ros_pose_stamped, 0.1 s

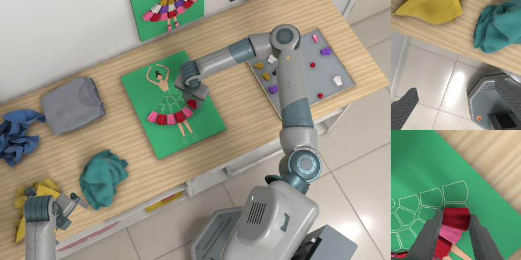R 559 -320 862, -1 0 -100, -99 -12 1, 43. L 561 324 1103, 0 0 -100, 0 -100 0, 128. Base. Camera 118 228 2479, 21 -27 -94, -81 -59 -1
right_pose: {position: {x: 0.5591, y: -0.3201, z: 0.8618}, orientation: {x: 0.748, y: -0.664, z: -0.003, w: 0.004}}
right_gripper: {position: 0.0431}
left_pose: {position: {x: 0.5609, y: 0.3238, z: 1.1035}, orientation: {x: 1.000, y: 0.001, z: -0.001, w: 0.000}}
left_gripper: {position: 0.1280}
base: {forward: 0.0000, left: 0.0000, turn_left: 0.000}

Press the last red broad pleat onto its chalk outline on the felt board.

right_pose: {position: {x: 0.5603, y: -0.3195, z: 0.8603}, orientation: {x: 0.746, y: -0.666, z: -0.003, w: 0.000}}
right_gripper: {position: 0.0372}
left_pose: {position: {x: 0.5605, y: 0.3234, z: 1.1039}, orientation: {x: 1.000, y: 0.001, z: -0.001, w: 0.000}}
